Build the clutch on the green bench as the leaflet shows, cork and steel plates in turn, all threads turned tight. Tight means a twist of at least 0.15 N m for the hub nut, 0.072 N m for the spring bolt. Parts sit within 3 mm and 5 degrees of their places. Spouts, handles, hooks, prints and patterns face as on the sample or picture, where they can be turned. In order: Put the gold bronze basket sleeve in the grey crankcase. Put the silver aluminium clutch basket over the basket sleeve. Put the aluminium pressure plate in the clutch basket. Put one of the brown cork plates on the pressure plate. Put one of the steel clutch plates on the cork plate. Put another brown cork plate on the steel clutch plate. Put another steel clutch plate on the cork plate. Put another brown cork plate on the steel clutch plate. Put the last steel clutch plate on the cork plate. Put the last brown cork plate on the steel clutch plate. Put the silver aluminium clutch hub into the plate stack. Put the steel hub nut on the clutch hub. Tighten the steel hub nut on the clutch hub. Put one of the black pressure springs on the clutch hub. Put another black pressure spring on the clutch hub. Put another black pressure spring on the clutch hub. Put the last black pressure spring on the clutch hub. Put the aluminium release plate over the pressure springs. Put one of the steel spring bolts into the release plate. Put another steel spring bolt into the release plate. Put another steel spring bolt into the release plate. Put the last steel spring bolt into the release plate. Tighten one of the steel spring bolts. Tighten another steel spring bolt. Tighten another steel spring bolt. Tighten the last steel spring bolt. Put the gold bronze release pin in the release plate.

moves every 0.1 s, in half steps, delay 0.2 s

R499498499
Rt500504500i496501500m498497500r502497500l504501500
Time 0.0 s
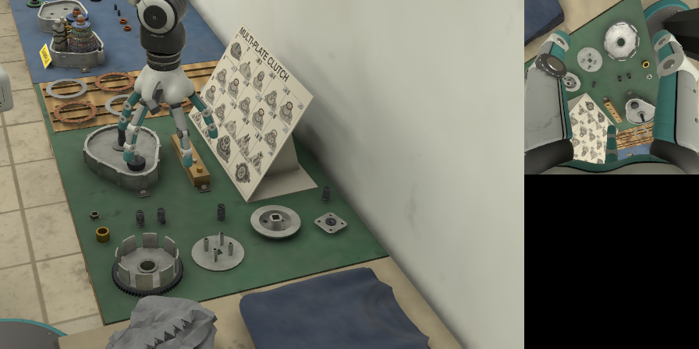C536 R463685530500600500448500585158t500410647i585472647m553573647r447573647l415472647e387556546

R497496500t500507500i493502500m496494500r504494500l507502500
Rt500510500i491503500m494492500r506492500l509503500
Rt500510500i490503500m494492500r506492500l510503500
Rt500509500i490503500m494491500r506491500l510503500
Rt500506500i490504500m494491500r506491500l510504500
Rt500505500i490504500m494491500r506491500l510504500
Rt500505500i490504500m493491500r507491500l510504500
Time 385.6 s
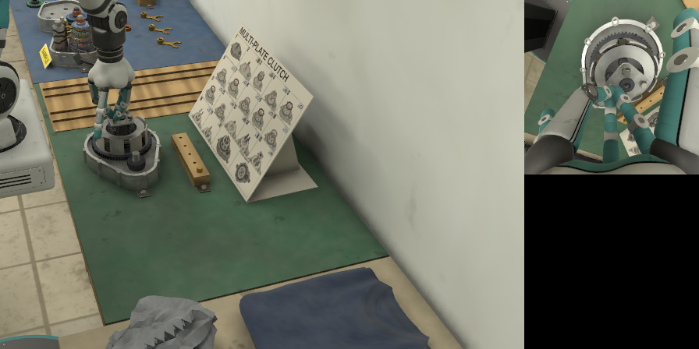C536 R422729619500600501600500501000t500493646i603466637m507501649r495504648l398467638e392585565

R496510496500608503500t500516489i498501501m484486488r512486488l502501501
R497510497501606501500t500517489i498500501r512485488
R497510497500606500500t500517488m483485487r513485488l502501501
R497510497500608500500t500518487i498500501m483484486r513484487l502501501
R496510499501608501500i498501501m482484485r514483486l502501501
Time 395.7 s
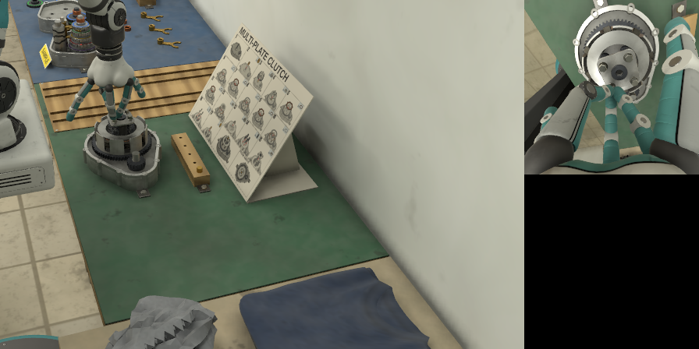C536 R421727619500600500571500430000t500493645i598468640m507503649r495506648l402468640e391585564

R500498497500396500500l499500499
R500500497500396500500i501500499
R499500499500394500500
R500498497500394500500
R500498497500396500500
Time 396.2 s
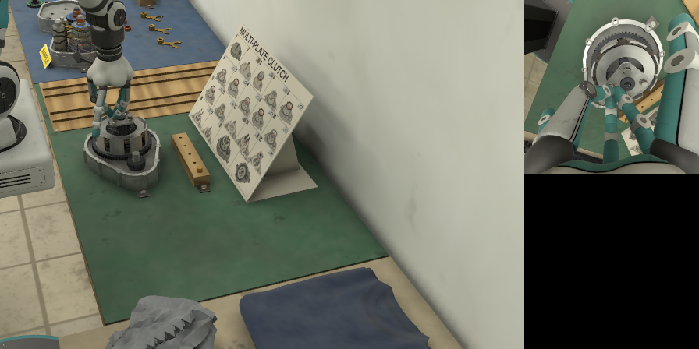C536 R421728619500600500598500519000t500493645i601467639m507503649r495506648l399467639e391585564

R500498497500396500500
R499500499500394500500
R499500499500394500500
R500498497500396500500t500501500
R500498497500396500500
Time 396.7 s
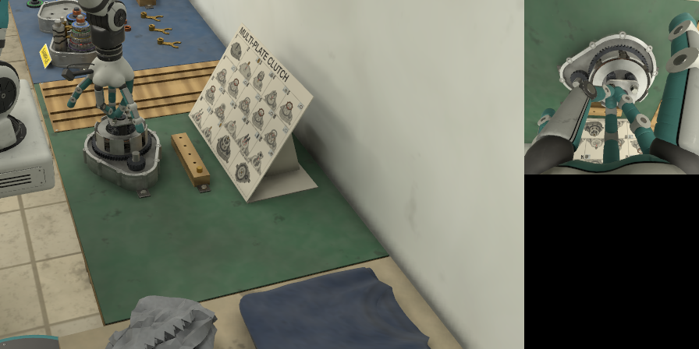C536 R421728619500600500539500592000t500493645i601467638m507503649r495506648l399467638e391585564

R500498497501394499500
R499498499501394499500
R499498499499394499500
R500500497499394499500
R500500497500396500500
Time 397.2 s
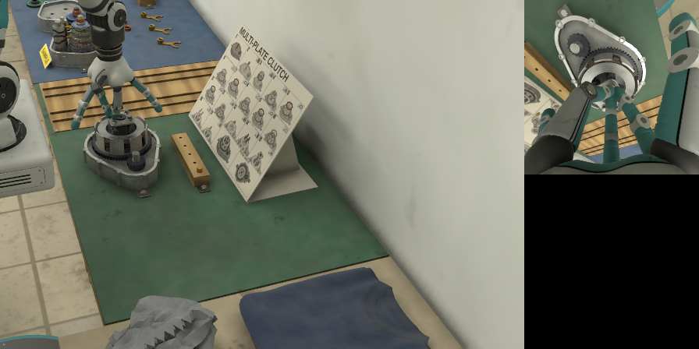C536 R421727619500600501446499584000t500493645i601467638m507503650r495506648l399467638e391584563

R500498497500396500500
R500498497500394500500
R499498499501394499500
R499498499501396499500
R500498497500396500500
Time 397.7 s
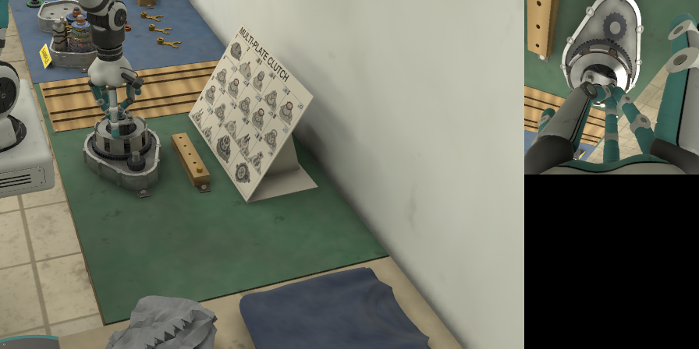C536 R421728619500600500400500501000t500493645i601467638m507503650r495506648l399467638e391585564

R500498497500406500500
R500500497500422500500
R500500497500450500500
hold
hold
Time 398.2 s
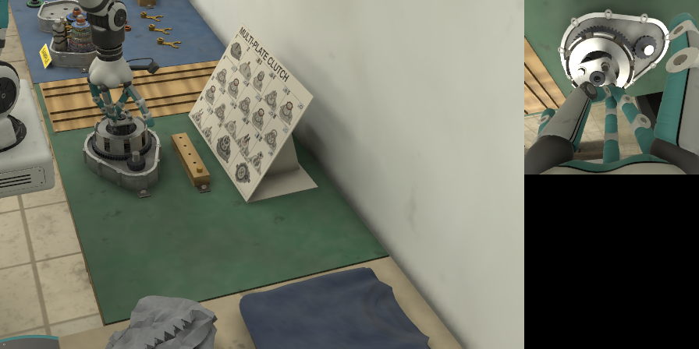C536 R421728619500600500432500427000t500493645i601467638m507503650r495506648l399467638e391585564

Rt500501499
hold
R497506497
R497516497t500501500
R500514497500524500500
R501508499501554499500m494500499
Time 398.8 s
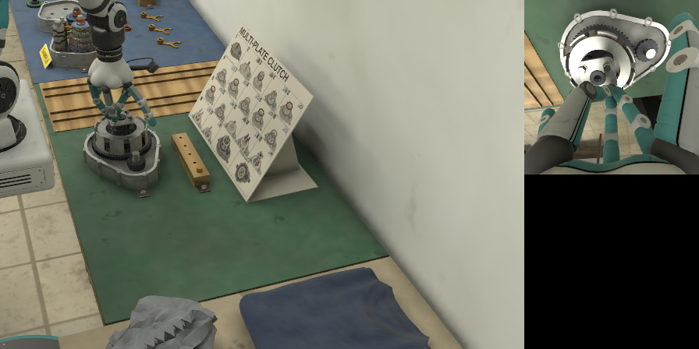C536 R421729619500600500434500425000t500493645i601467638m507503649r495506648l399467638e391585564

R500508500500580500500
R500508500500596500500
R501508501500604500500t500503499i501500500m492498497r504497498l499500500
R501508499501606501500t500504498i503499498m491496496r504495497l497499498
R501506499503606500500i504499498l497499498
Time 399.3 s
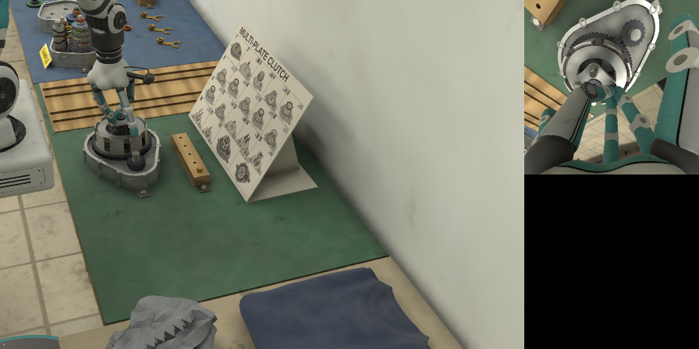C536 R421729619500600500403500477000t500493645i601467638m508503650r495506648l399467638e392585565

R501508499500606500500i503499498r505495497l497499498
R501508499500608500500i502499498l497499498
R503508497500608500500i502499498
R503508497500606500500i501499499m491496496r505494497
R501508496500606500500m491495496
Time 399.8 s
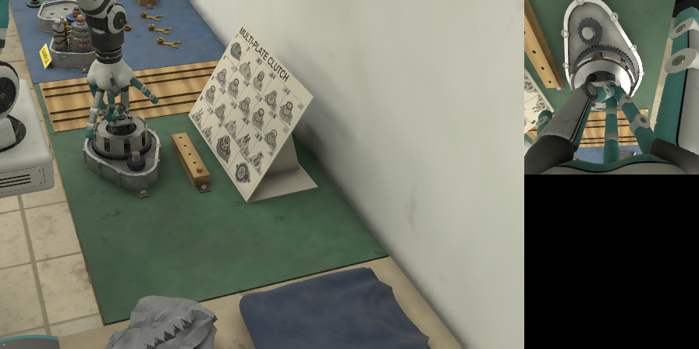C536 R421729619500600501427500568000t500494645i605466636m508503650r495506648l394466635e392585565

R501508496500606500500
R500508494500608503500
R500508494500608503500m490496496
R500508494499606501500
R499508493499606501500
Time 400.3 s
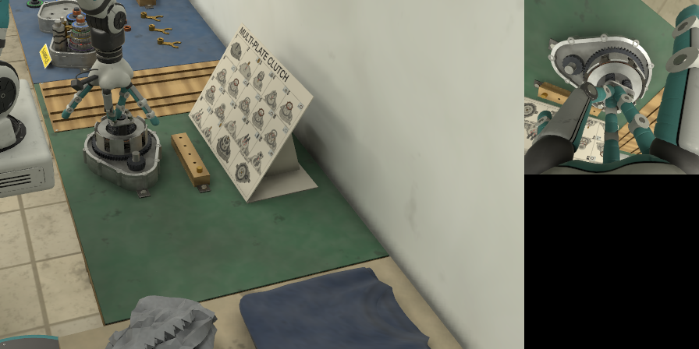C536 R421729620500600501516499599000t500493645i606465635m508502650r496505648l394466635e392585565

R499508493499606501500
R497508494499608501500r506495496
R497508494499608501500
R496508493500606500500
R494508494501606501500
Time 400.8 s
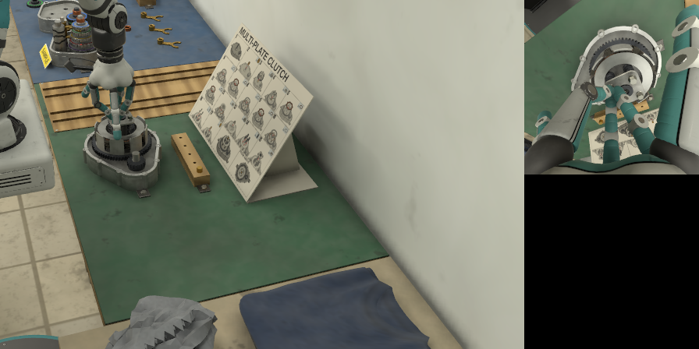C536 R422729620500600500591499542000t500493645i606465635m508502650r495505648l394466635e392585565

R496508496501606501500r505494496
R496508496500608503500t500504498
R494508497500608503500
R494510497499606501500
R496510499500606500500
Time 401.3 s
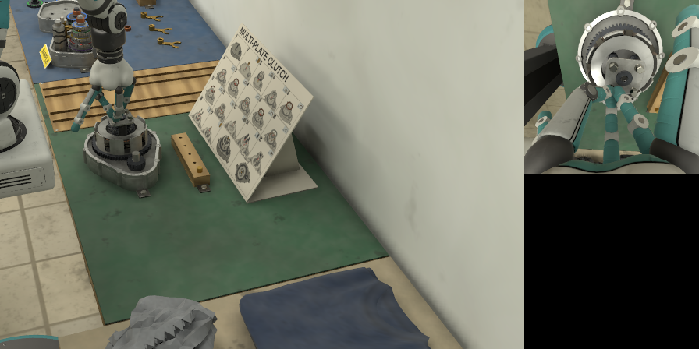C536 R422729619500600501586500448000t500494645i606465635m508503650r496506648l394466635e392585565

R496508499501606501500
R496508499501606501500
R497508500501600501500
R497508500501588501500
R499508501500562500500
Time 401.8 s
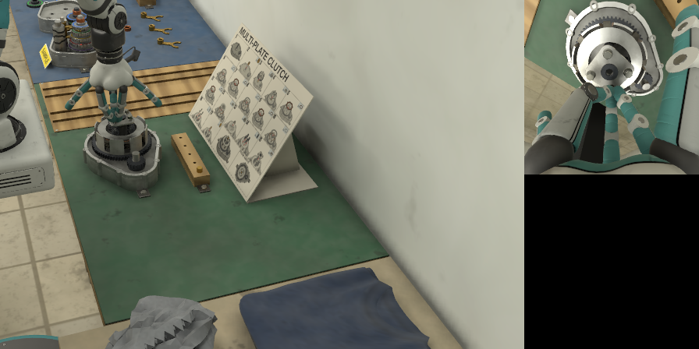C536 R422729619500600500506500400000t500494645i606465635m508503650r496506648l394466635e392585565

R499508501500528500500
hold
hold
R499498501
R499490501503496500500
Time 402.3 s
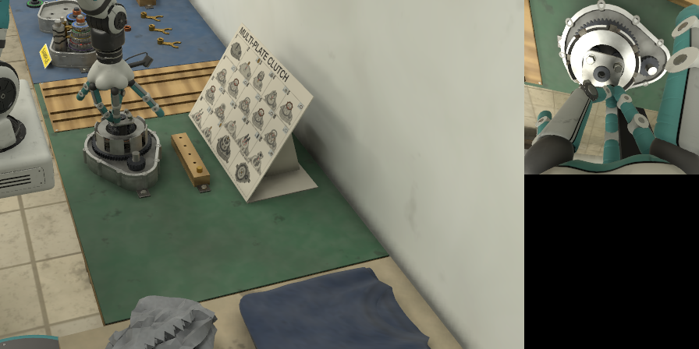C536 R421729619500600500471500404000t500494645i606465635m508502650r496505648l394466635e392585565

R500490500501472499500
R500494497500442500500t500505498m491495495
R500498497500418500500t500506497m490494495
R500498497500402500500i499501501r507493495l501500500
R500498497500396500500t500507496i498501501m489493494r507492494l501500501
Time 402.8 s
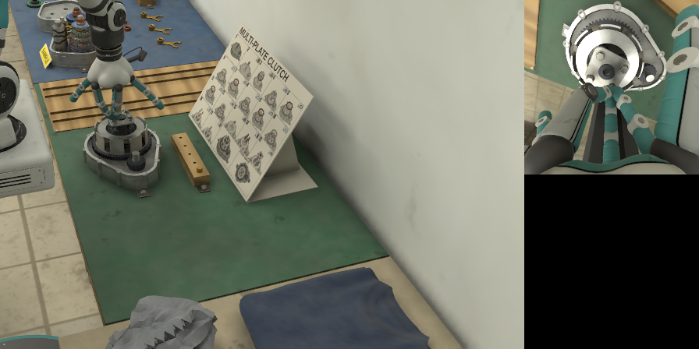C536 R421728619500600500500500400000t500494646i606465635m507503650r495505648l394466635e391585564

R499498499500394500500t500508495m489492493r508491494l502501501
R499500499500394500500t500507496i496501503m489493494r507492494l505502503
R500500497500394500500t500501499i494502504m493498497r504496497l505502504
R500498497500396500500i495502504l505502504
R500498497500396500500i497501502r504497497l502501502
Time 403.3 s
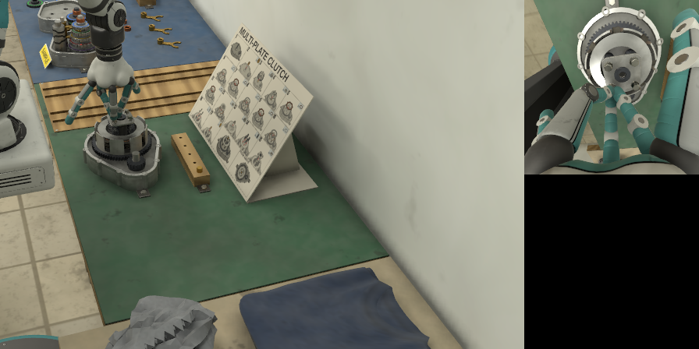C536 R421728619500600500582500443000t500494645i603466637m507503650r495505649l398467637e391585564

R500498497500394500500t500501499i501500500l500500499
R500500497500394500500
R499500499500396500500i501500499r504496498l499499499
R499498499500396500500i501500499m493498497
R500498497500394500500
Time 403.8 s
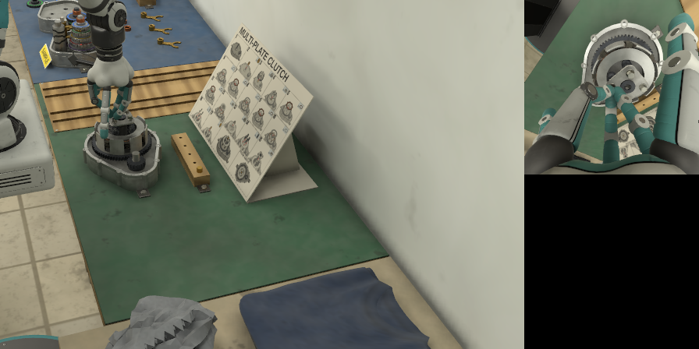C536 R421728619500600500593500536000t500493645i601467639m507503650r495505648l400468639e391585564

R500498497501394499500
R500500497501394499500
R499498499500396500500
R499498499499396499500r503497497l499500500
R500498497499394499500m494498497
